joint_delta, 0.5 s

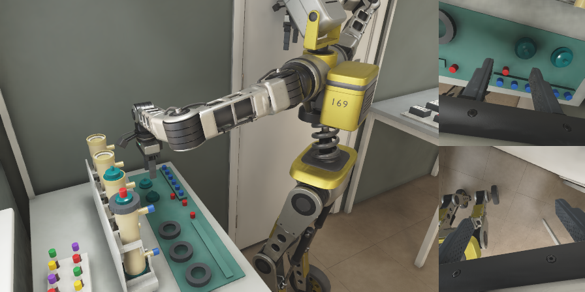R joints 8 120 25 122 -51 101 -148, 275 -318 1226, 3 -7 -100, 13 -99 7, 110. L joints 68 70 -82 97 -99 79 -89, 422 384 907, 0 1 -100, 89 -45 0, 49. Torso joints 464. Base. Camera -291 1003 1503, 50 -72 -48, -82 -58 1

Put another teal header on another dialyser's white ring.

L430391475376455408499500 B500500500
